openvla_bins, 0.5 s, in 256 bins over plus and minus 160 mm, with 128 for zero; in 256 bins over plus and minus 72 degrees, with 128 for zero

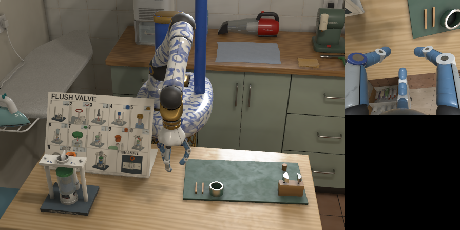R -1 163 1598, 1 87 50, 68 36 -64, 50, tips 0 -33 147, 28 17 146, -28 17 147. Base. Camera 1102, -1 -86 -51

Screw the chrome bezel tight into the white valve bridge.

219 148 148 128 118 122 112 128 124 128 131 130 128 126 129 128 128 128 128
